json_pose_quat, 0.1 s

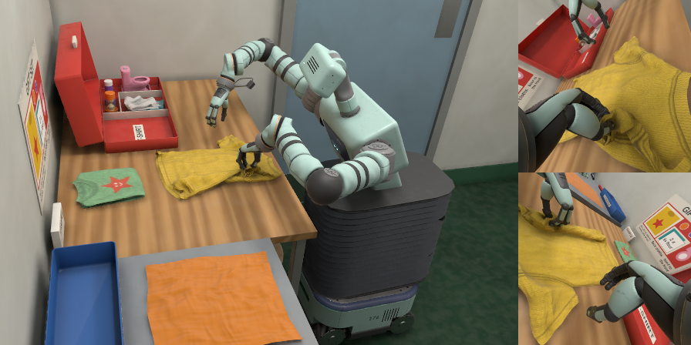R 565 -183 870, 0 1 -100, 76 65 1, 42, tips 12 12 104, 18 66 105, 3 67 105. L 510 36 811, 0 0 -100, -74 68 0, 0, tips 13 -35 102, 17 -48 104, 3 -48 104. Base. Camera 917 1317 1671, -27 -79 -55, -96 28 7
{"right": {"position": [0.565, -0.183, 0.870], "rotation": [0.001, -0.415, -0.910, -0.007], "gripper": 0.042, "thumb": [0.012, 0.012, 0.104], "index": [0.018, 0.066, 0.105], "middle": [0.003, 0.067, 0.105]}, "left": {"position": [0.510, 0.036, 0.811], "rotation": [0.001, 0.401, -0.916, -0.002], "gripper": 0.000, "thumb": [0.013, -0.035, 0.102], "index": [0.017, -0.048, 0.104], "middle": [0.003, -0.048, 0.104]}, "base": [0.000, 0.000, 0.000]}

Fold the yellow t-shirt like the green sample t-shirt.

{"right": {"position": [0.561, -0.185, 0.870], "rotation": [0.000, -0.411, -0.912, 0.002], "thumb": [0.013, 0.013, 0.104], "index": [0.018, 0.065, 0.105], "middle": [0.003, 0.066, 0.105]}, "left": {"position": [0.510, 0.036, 0.809], "rotation": [0.001, 0.402, -0.916, -0.001], "thumb": [0.014, -0.041, 0.100], "index": [0.018, -0.043, 0.102], "middle": [0.003, -0.046, 0.103]}}
